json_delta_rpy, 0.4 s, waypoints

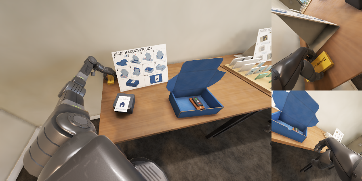R 497 -241 940, 30 15 -94, 83 44 33, 30, tips 15 24 124, 24 69 125, 7 69 125, -10 40 66, -21 39 60. L 429 676 818, 11 13 -98, -75 66 0, 50, tips 15 -11 124, 21 -76 125, 4 -76 125, -12 -76 122, -27 -71 109. Base. Head 41 42. Camera 99 56 1329, 50 49 -72, 65 -76 -6

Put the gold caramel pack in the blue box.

{"right": {"position": {"x": 0.1, "y": -0.1, "z": -0.1}, "rotation": {"roll": 0.1, "pitch": 0.0, "yaw": 0.0}, "grip": 0.32, "thumb": {"thumb_x": 0.3, "thumb_y": -0.8, "thumb_z": 0.0}, "index": {"index_x": 0.0, "index_y": 0.1, "index_z": 0.0}, "middle": {"middle_x": 0.0, "middle_y": -0.1, "middle_z": 0.0}, "ring": {"ring_x": -0.1, "ring_y": 0.0, "ring_z": 0.5}, "little": {"little_x": 0.2, "little_y": 0.0, "little_z": 0.1}}, "left": {"position": {"x": -11.2, "y": -8.2, "z": 47.0}, "grip": 0.36, "thumb": {"thumb_x": 0.9, "thumb_y": -22.2, "thumb_z": -3.2}, "index": {"index_x": -0.5, "index_y": 13.6, "index_z": -2.8}, "middle": {"middle_x": 0.5, "middle_y": 8.7, "middle_z": -1.8}, "ring": {"ring_x": 0.0, "ring_y": 1.2, "ring_z": -0.1}, "little": {"little_x": 0.1, "little_y": 0.4, "little_z": 0.0}}, "base": {"forward": 0.0, "left": 0.1, "turn_left": 0.0}}
